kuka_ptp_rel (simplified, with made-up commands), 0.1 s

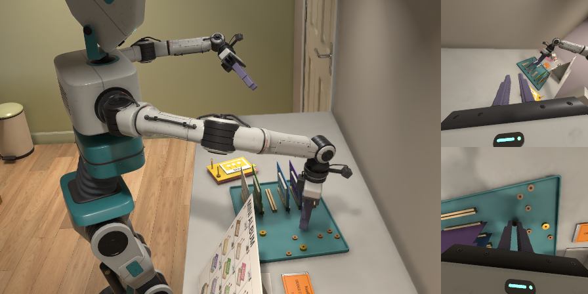R joints 95 58 -121 59 -67 75 -147, 479 -505 848, -11 10 -99, -62 -78 0, 14. L joints 81 34 -78 54 -41 67 -32, 637 94 1050, 12 -88 -46, -67 -41 61, 22. Torso joints 380. Base. Camera -197 -1456 1761, 35 80 -49, 90 -43 -6

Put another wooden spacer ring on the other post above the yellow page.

R: PTP_REL {A1 2.81, A2 0.53, A3 -0.62, A4 0.99, A5 -0.19, A6 1.95, A7 0.55}
R: GRIP(0.0)
L: PTP_REL {A1 0.07, A2 -0.01, A3 0.00, A4 0.00, A5 -0.01, A6 0.03, A7 0.07}
